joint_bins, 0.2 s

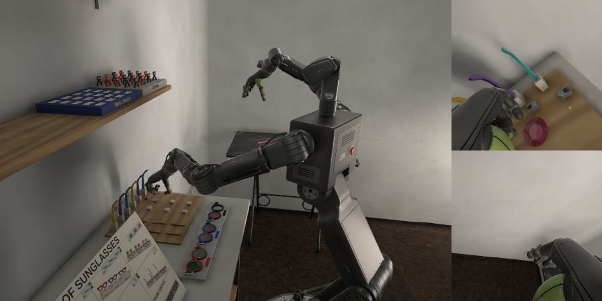R joints 118 43 -77 100 -95 98 -124, 481 -179 453, 0 0 -100, 100 0 0, 96, tips 15 -12 123, 21 106 124, 4 106 125, -13 107 122, -28 104 102. L joints 60 34 -63 66 31 -69 63, 653 304 50, 0 0 -100, -87 -49 0, 34, tips 15 -13 110, 15 -81 110, 7 -44 74, -9 -40 66, -21 -39 59. Torso joints 453. Base. Camera -480 1206 782, 60 -73 -34, -77 -64 1

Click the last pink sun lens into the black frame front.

128 128 128 128 128 128 128 255 128 128 128 128 128 128 128 128 128 128 128 128 128 128 128 127 122 128 111 127 139 123 91 128 128 128 128 128 128 128 128 128 128 128 128 128 128 128 128 128 128 128
